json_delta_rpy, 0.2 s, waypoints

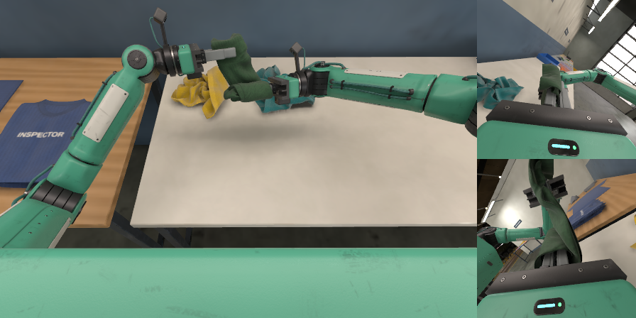R 606 -27 240, -23 97 0, 83 19 -53, 4. L 642 19 333, 24 -97 0, -89 -22 40, 4. Base. Head 0 57. Camera 126 0 663, 54 0 -84, 0 -100 0

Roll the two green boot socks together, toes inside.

{"right": {"position": {"x": 11.2, "y": 1.8, "z": -1.0}, "rotation": {"roll": -0.2, "pitch": 0.2, "yaw": -0.1}, "grip": 0.00}, "left": {"position": {"x": -10.7, "y": -3.1, "z": 1.0}, "rotation": {"roll": 2.0, "pitch": -8.4, "yaw": -0.2}, "grip": 0.00}}
